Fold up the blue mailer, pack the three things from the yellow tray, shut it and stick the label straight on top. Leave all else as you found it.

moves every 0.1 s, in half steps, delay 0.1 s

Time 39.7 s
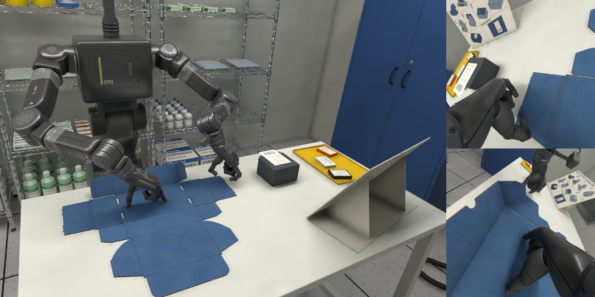C526 R446658472500600499595500531072t513487622i516605624m506544574r490540566l479539560e354607492 L508657513483599504404483523030t516484607i516422608m506456574r490460566l479461560e507611595

Rt494506500
Rt495506501
Rt497506501
Rt498506501
hold
Rt497506501i500501500
hold
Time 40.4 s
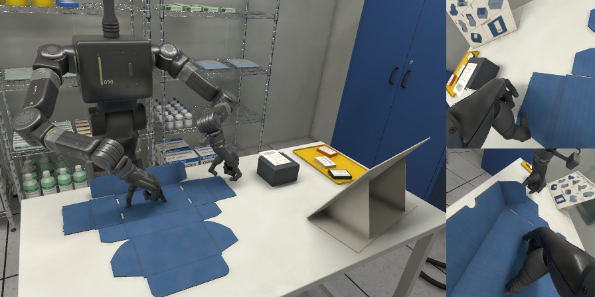C526 R447658472500600499595500532072t514487622i516604624m506544574r490540566l479539560e354607492 L508657513483599504404483523030t516484607i516422608m506456574r490460566l479461560e507611595

Rt499506501
hold
hold
Ri499499500
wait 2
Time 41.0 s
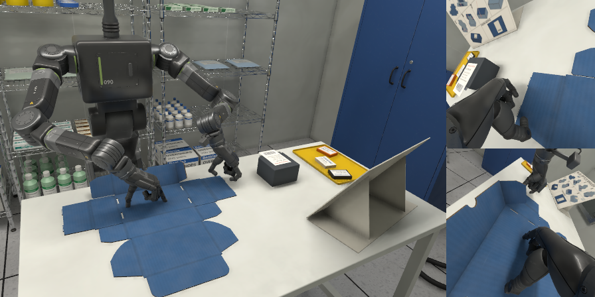C526 R446658472500600499595500532073t514487622i516606624m506544574r490540566l479539560e354606492 L508657513483599504404483523030t516484607i516422608m506456574r490460566l479461560e507611595

hold
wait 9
R497500500
R499476499
R498470477500506500500
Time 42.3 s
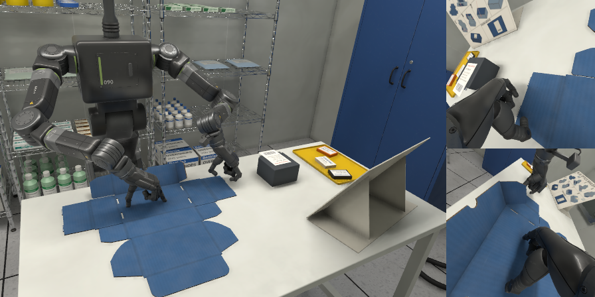C526 R446658472500600500595500532069t513490622i515605624m506544574r490540566l479539560e354606492 L509658513483599504404483523030t516484607i516422608m506456574r490460566l479461560e507611595

R494480457500510500500t501499501 L500498500
R492502464t502497501
R495514486t502496500 L497498503
R500522500 L497506500
